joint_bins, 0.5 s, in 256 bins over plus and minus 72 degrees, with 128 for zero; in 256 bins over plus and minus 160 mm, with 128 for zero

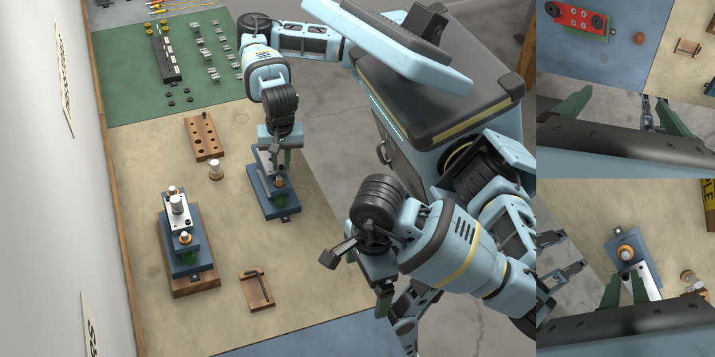R joints 113 35 -88 125 -85 92 -166, 366 -113 1019, 0 0 -100, 97 -25 0, 19. L joints 145 72 -93 109 112 -115 42, 376 398 1204, 0 0 -100, 0 -100 0, 110. Torso joints 458. Base. Camera 679 897 2060, -18 -67 -72, -95 30 -4

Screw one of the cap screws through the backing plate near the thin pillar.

128 128 128 128 128 128 128 0 128 128 128 128 128 128 128 255 128 128 128 128
